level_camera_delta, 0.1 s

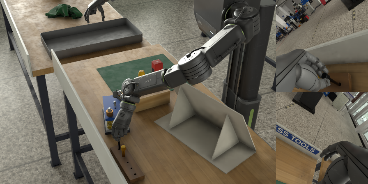R -224 798 1836, 0 100 0, -98 0 -21, 64, tips 13 1 105, 20 77 105, 5 78 106, -8 34 55, -18 33 50. L -84 1007 1166, -1 100 -3, 45 3 89, 9, tips 12 -30 105, 20 -52 106, 6 -51 105, -8 -34 52, -18 -33 48. Base. Camera 1093, 0 56 83, 100 1 0

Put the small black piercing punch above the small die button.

R500500500500500500501t500500500i500500500m500500500r500500500l501500499 L498457516500507500491t501495499i499504499m500503499r500499498l500500499 B500500500
